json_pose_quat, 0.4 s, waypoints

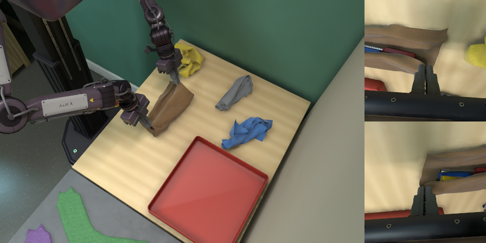R 393 -72 872, 39 11 -91, -10 99 7, 1. L 376 161 872, 40 -11 -91, -2 99 -12, 2. Base. Camera 799 -510 1957, -24 42 -88, 85 53 2
{"right": {"position": [0.393, -0.072, 0.872], "rotation": [0.202, -0.043, 0.977, 0.047], "gripper": 0.001}, "left": {"position": [0.376, 0.161, 0.872], "rotation": [0.203, -0.020, 0.977, -0.058], "gripper": 0.002}, "base": [0.000, 0.000, 0.000]}

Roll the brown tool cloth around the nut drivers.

{"right": {"position": [0.385, -0.072, 0.860], "rotation": [0.233, -0.037, 0.971, 0.044], "gripper": 0.000}, "left": {"position": [0.373, 0.161, 0.858], "rotation": [0.234, -0.009, 0.971, -0.055], "gripper": 0.000}}
